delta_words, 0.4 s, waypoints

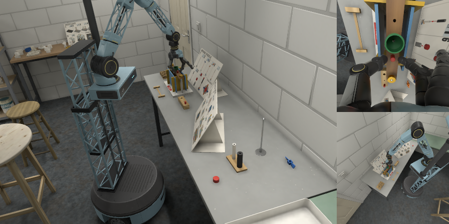R -18 851 2017, 3 100 2, 97 -4 26, 26, tips 0 -26 176, 30 115 165, 0 24 178, -30 114 165. Base. Camera 1034, -6 52 85, 99 11 0

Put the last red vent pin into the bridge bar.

R right 2 up 34 near 7 open 2t500499500i500509492m500501500r500510492 B500500500
